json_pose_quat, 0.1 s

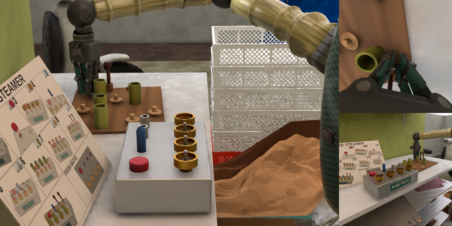R 730 -584 39, 0 0 -100, 81 -59 0, 14. Camera 732 1112 581, -14 -92 -35, -99 16 -2
{"arm": {"position": [0.730, -0.584, 0.039], "rotation": [0.000, 0.891, 0.453, -0.002], "gripper": 0.014}}

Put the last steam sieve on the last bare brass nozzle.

{"arm": {"position": [0.730, -0.584, 0.040], "gripper": 0.006}}
